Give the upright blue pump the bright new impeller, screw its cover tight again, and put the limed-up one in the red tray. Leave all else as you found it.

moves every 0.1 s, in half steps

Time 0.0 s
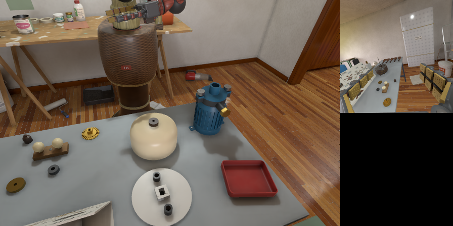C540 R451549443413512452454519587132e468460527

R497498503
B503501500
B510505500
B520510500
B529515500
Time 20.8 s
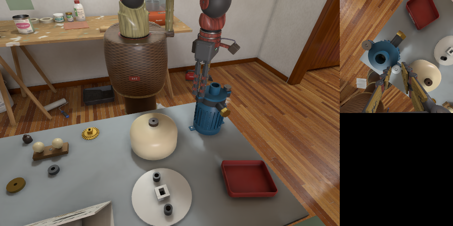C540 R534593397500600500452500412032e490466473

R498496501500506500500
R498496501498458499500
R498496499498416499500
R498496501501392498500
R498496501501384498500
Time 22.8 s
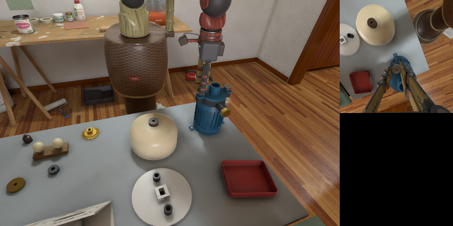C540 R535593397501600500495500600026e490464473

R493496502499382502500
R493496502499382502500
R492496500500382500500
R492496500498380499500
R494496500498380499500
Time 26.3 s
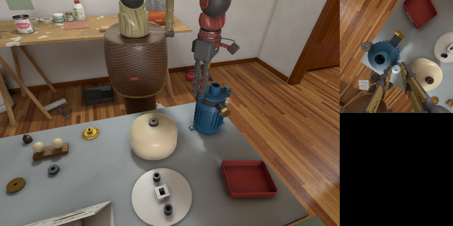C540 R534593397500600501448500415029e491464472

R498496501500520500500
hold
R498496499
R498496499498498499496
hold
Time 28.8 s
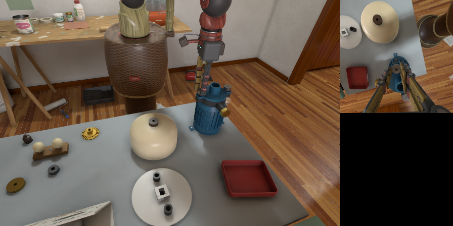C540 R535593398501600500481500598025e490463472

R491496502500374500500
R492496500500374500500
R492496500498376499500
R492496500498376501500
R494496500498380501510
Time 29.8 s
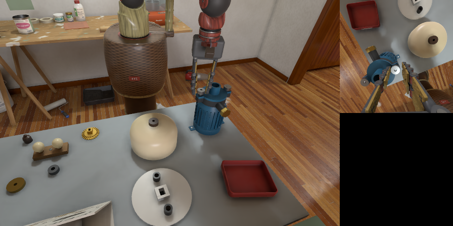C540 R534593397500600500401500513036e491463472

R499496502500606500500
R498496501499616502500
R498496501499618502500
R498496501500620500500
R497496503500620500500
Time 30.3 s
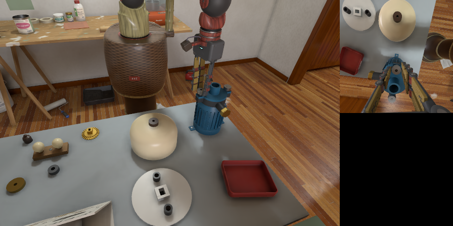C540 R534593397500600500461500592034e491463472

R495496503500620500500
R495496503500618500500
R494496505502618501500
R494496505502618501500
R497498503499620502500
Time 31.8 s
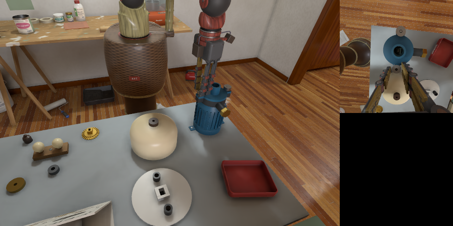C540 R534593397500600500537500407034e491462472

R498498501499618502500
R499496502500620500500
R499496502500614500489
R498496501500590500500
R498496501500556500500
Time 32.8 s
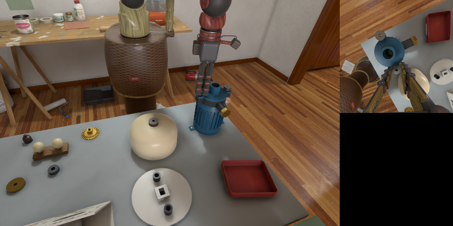C540 R535593398501600500505500400026e491462472

R496494501500372500500
R496494501498372499500
R496494501498370499500
R496494501498370499500
R496494501498372499500
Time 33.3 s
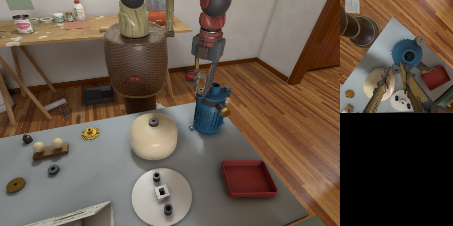C540 R535593398500600500592500461026e491462472

R496494501498372499500
R496494501500372500500
R496494501500372500500
R496494501501372498500
R495494503501372498500
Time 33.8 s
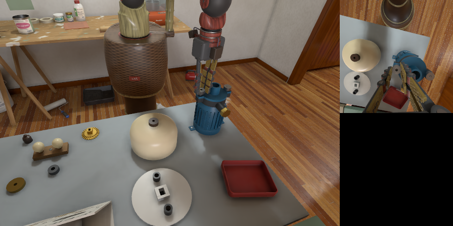C540 R535593397500600500576500565026e491462471

R495494503500372500500
R495494503498370499500
R495494503498370499500
R495494503500372500500
R495494503500372500500
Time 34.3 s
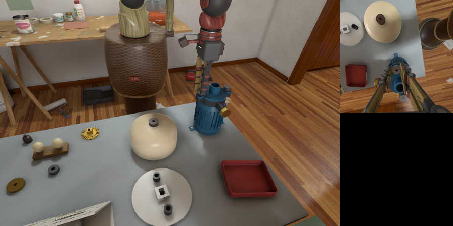C540 R535593397500600500475500597026e491462472

R495494503500372500500
R495494503498372499500
R495496503498372499500
R495494503500374500500
R495492503500388500500
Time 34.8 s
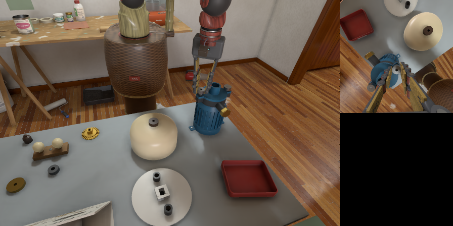C540 R535592397500600500402500521026e491462472

R495492503500408500500
R495492503500446500500
R495494503499478502500
hold
hold
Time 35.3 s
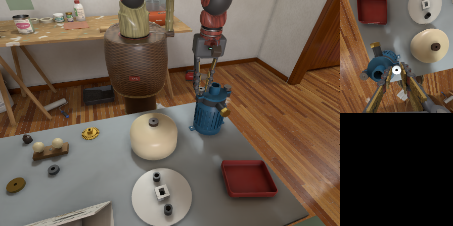C540 R535592397500600500401500488026e491462472

R495486503
R495474503
R495464503
R496460505500502500500
R508458521500514500500
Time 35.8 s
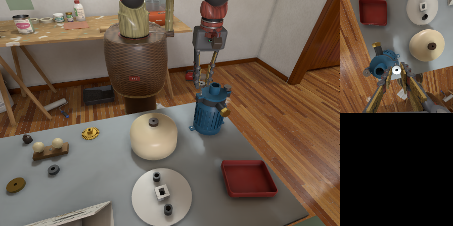C540 R534585398500600500401500490026e490459474

R522458544500530500500
R539476574500554500500
R549494594500574500500
R553510603500590500500
R550516598500600500500
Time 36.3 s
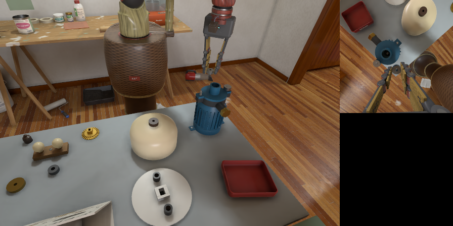C540 R545582416500600499408500539026e491454485

R543534586502608501500
R535552573502612499500
R526570552502612499500
R516584538501612498500
R512592529500612500500
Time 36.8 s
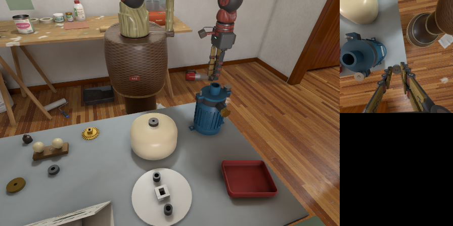C540 R554597432500600500481500598026e499458488

R509596526500612500500
R508600521500610500500
R504604520500602500500
R504600514498586499500
R502588509498566499500
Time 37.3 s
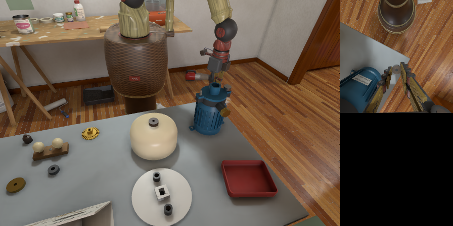C540 R557627438499600500570500571026e510471480

R498568506499538498500
R497548503
R498530501
R498520501500500500514
R498510501
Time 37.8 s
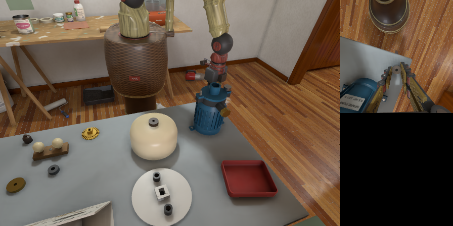C540 R557637438500600500578500563026e515479476

hold
hold
hold
hold
hold
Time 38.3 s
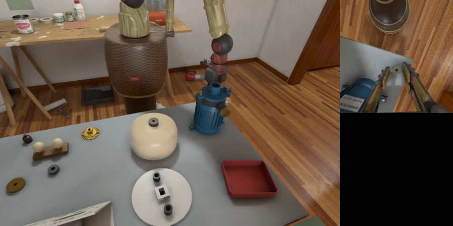C540 R557638438500600500578500563040e515480476

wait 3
R498480501
R498460501500504500500
R500426500500528500500
R499402498500554500500
R500388492500584500500
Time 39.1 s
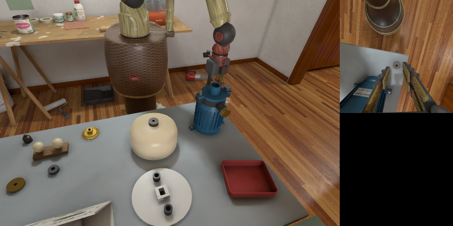C540 R557625438500600500588500548040e510472480

R499390489500604500500
R502398486501616502500
R503404482501618502500
R502410480501618502500
R502414480500618500500
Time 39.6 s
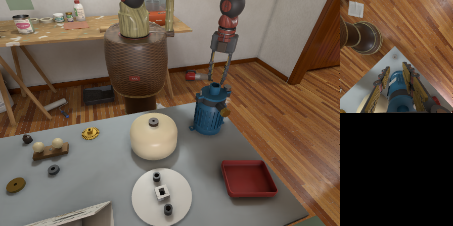C540 R557602434500600500593500462040e501459487

R503420470500618500500
R505428454499618502500
R508450429501618502500
R510468415502614501500
R509484413500596500500
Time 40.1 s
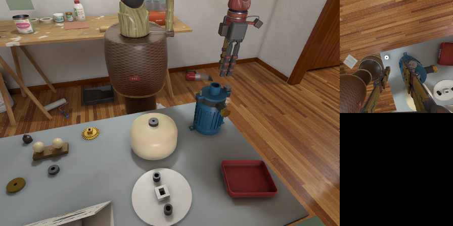C540 R559585419500600501503501400040e499458483

R508490423498574501500
R505500449498544501500
R501506475498518499500
R498506493
R498500499
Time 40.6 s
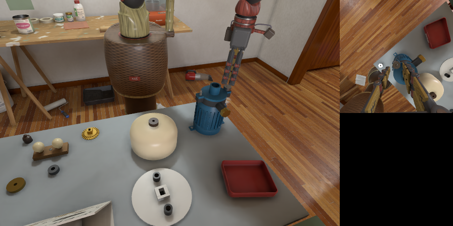C540 R561586407500600501467500405040e502462476

R498498501498500499500
Re503524497
Re503524497
R499496502
hold
hold
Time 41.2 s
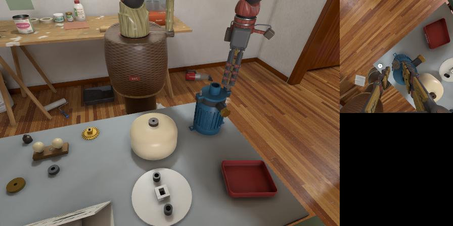C540 R561586406500600500467500405040e502463476

R499514502500500500496
R499532502500498500500
R499540502
R500532500
R499516502
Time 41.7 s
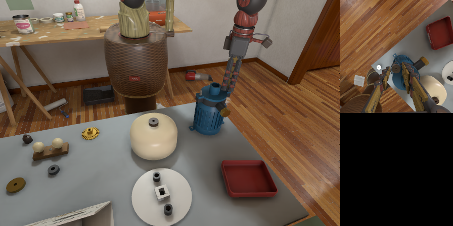C540 R561593406500600500468500405036e504467474

hold
hold
R497496503501500498477
hold
R498496501500500500500
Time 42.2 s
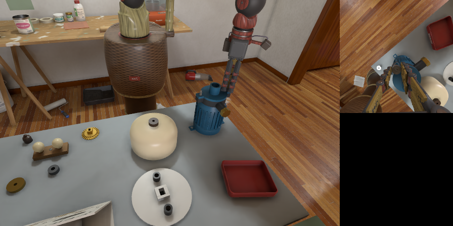C540 R562594406500600500468500405029e504467474

hold
hold
hold
hold
hold
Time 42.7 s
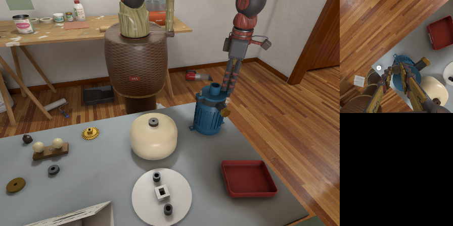C540 R562594406500600500468500405025e504467474

hold
hold
R498496499500474500500
R498496499500444500500
R498496499499414498500
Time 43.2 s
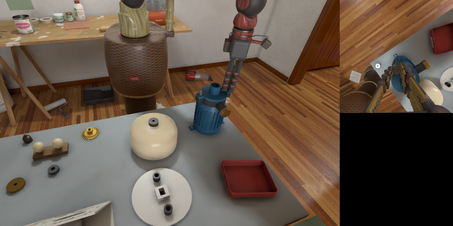C540 R562594406500600501479500402025e504467473

R498496499499394498500
R498496499499384498500
R498496499500382500500
R498496499501382498500
R498496499499380498500
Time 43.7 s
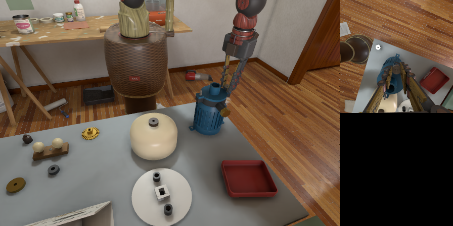C540 R561594406500600500574500433025e504467473

R498496499499380498500
R498496501499380498500
R499496502499382498500
R499496502499382498500
R499496502499382498500
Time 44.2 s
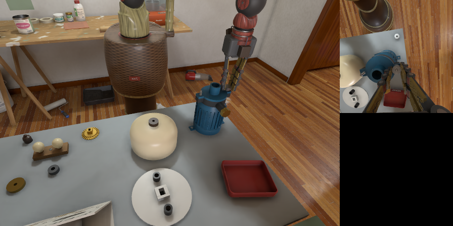C540 R561594406500600500595500531025e504467473

R498496501501382498500
R498496501501382498500
R498496501501382498500
R497496503501382498500
R497496503501384498500
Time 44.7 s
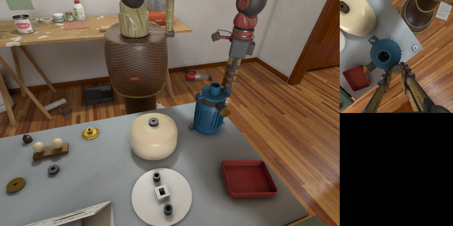C540 R561594406500600500520500598025e504467474

R497496503501384498500
R497496503501382498500
R497496503501382498500
R497496503501388498510
R498496501500412500508
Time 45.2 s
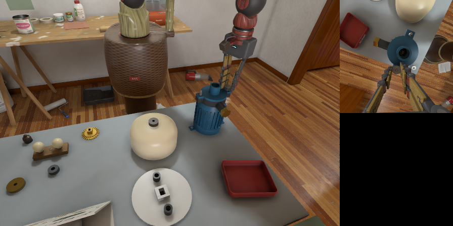C540 R562594406500600500426500568025e504466474

R496496501500444500500
R496496501500494500500
R498496501500542500500
R499496502500582500500
R499496502500606500500
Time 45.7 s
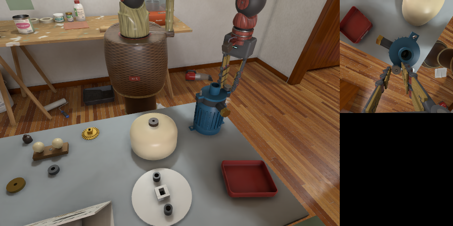C540 R561594406500600500431500572033e504467473

R497496503499616502500
R497496503499618502500
R497496503499618502500
R498496501500616500500
R498496501500616500500
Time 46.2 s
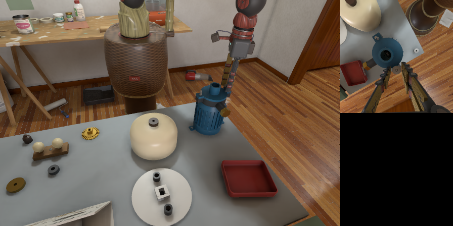C540 R561594406500600500517500599033e504466474

R498496501500618500500
R499496504500618500500
R499496504500618500500
R497496503502618501500
R498496501502616501500
